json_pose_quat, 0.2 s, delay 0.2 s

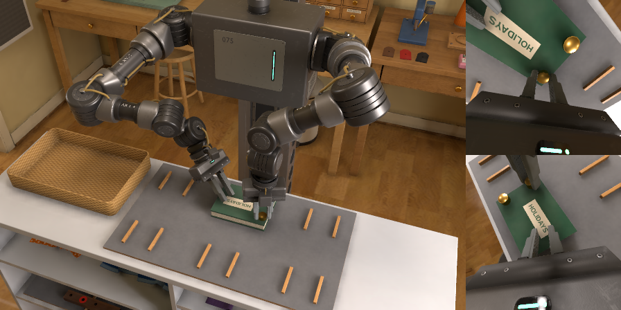R 415 36 51, 23 61 -76, 94 -35 1, 20. L 450 157 51, 0 0 -100, -40 92 0, 24. Base. Camera 1310 403 1053, -70 -27 -66, -35 94 -1
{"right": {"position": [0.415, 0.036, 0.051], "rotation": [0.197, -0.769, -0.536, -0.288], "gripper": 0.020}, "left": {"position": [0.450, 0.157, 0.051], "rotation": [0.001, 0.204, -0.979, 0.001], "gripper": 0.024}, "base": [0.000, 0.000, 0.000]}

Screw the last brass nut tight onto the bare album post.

{"right": {"position": [0.415, 0.036, 0.047], "rotation": [0.195, -0.770, -0.537, -0.285]}, "left": {"position": [0.451, 0.157, 0.050], "rotation": [0.000, 0.643, -0.766, 0.001], "gripper": 0.034}}
